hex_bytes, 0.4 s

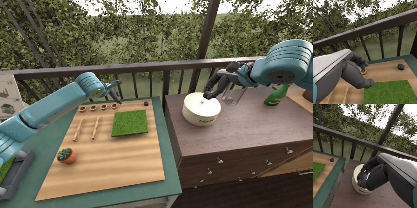R 202 284 358, -37 93 7, 17 0 99, 23, tips 14 29 124, 24 67 125, 6 66 125. L -201 408 470, 32 93 19, 50 0 -86, 44, tips 15 -17 124, 24 -76 125, 6 -76 125. Base. Head 0 44. Camera 557, 0 69 72, 100 0 0

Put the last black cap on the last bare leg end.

800800800800800800EA78157FF8017FE7F27F980080080085E7F186B8008008008A6800800800800800800800800800800800800800800
